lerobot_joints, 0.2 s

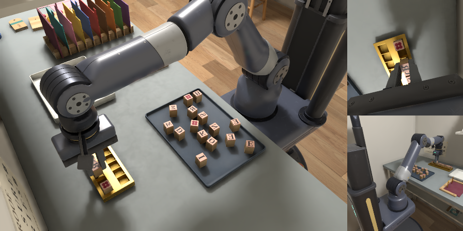R joints -4 48 43 0 89 -86, 643 42 846, 0 0 -100, 100 -1 0, 19. Torso joints 284. Base. Camera 706 423 1390, -39 -55 -74, -82 58 0
{"j1.pos": -4.0, "j2.pos": 47.7, "j3.pos": 43.4, "j4.pos": 0.3, "j5.pos": 89.1, "j6.pos": -85.5, "grip.pos": 17, "t1.pos": 283.7, "forward.pos": 0.0, "left.pos": 0.0, "turn_left.pos": 0.0}

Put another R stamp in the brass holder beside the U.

{"j1.pos": -4.1, "j2.pos": 47.9, "j3.pos": 45.0, "j4.pos": 0.3, "j5.pos": 87.2, "j6.pos": -85.5, "grip.pos": 14, "t1.pos": 283.7, "forward.pos": 0.0, "left.pos": 0.0, "turn_left.pos": 0.0}
